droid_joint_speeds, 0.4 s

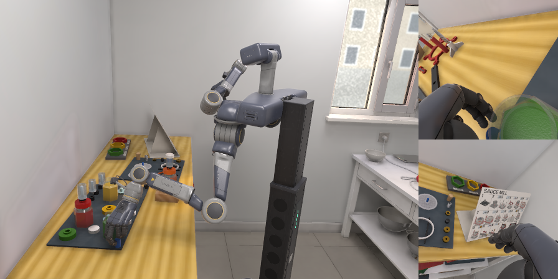R joints -36 103 47 109 -80 -115 -67, 416 -264 402, 0 0 -100, 100 0 0, 96, tips 15 -12 123, 21 106 124, 4 106 125, -13 107 122, -28 104 102. L joints 99 35 -69 96 -1 -93 66, 305 587 43, 0 0 -100, 9 -100 0, 30, tips 15 -25 124, 24 -69 126, 6 -69 126, -10 -40 66, -22 -39 59. Torso joints 637. Base. Camera -458 1273 739, 49 -82 -30, -85 -52 6

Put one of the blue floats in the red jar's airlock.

[0.00, 0.00, 0.00, -0.01, 0.00, 0.00, 0.00, 0.00, 0.000, 0.000, 0.000, 0.000, 0.000, 0.000, 0.000, 0.000, 0.000, 0.000, 0.000, 0.000, 0.000, 0.000, 0.000, -0.02, -0.04, 0.06, 0.01, -0.04, 0.00, -0.05, 0.86, 0.000, -0.020, -0.001, 0.000, 0.029, 0.000, 0.000, 0.025, 0.000, 0.000, 0.000, 0.000, 0.000, 0.000, 0.000, -0.002, 0.000, 0.000, 0.000]
